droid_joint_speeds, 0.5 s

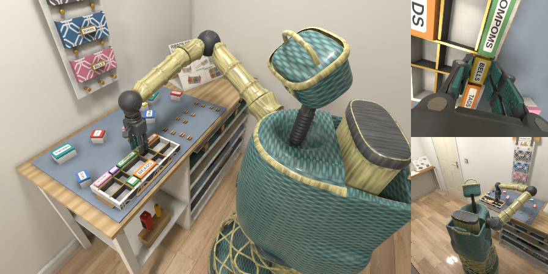R joints 121 35 66 113 111 76 -5, 653 -60 68, 1 0 -100, 97 -26 1, 35. Torso joints 437. Base. Camera 195 574 768, 18 -73 -66, -96 -27 3

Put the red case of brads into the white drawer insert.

[0.08, 0.07, 0.00, -0.01, 0.07, 0.06, 0.07, 0.52, 0.000, 0.000, 0.000, 0.000]
